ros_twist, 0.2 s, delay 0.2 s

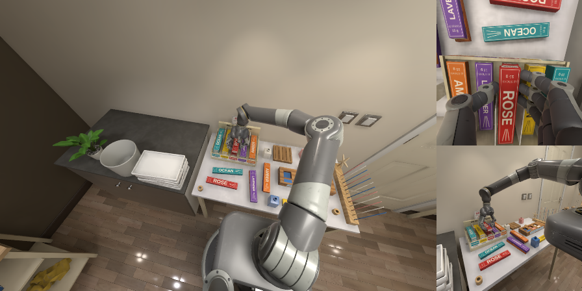R 639 192 146, -7 7 -99, -1 100 8, 37, tips 0 -32 176, 30 29 178, 0 29 178, -30 29 178. Base. Camera 14 173 950, 59 14 -80, 22 -97 0

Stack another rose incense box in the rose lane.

twist: {linear: {x: 0.001, y: 0.002, z: -0.023}, angular: {x: 0.00, y: 0.00, z: 0.00}}
gripper: {position: 0.022}
thumb: {thumb_x: 0.000, thumb_y: -0.029, thumb_z: 0.009}
index: {index_x: 0.000, index_y: 0.013, index_z: 0.004}
middle: {middle_x: 0.000, middle_y: 0.016, middle_z: 0.004}
ring: {ring_x: 0.000, ring_y: 0.017, ring_z: 0.005}
cmd_vel: {linear: {x: 0.000, y: 0.000}, angular: {z: 0.00}}
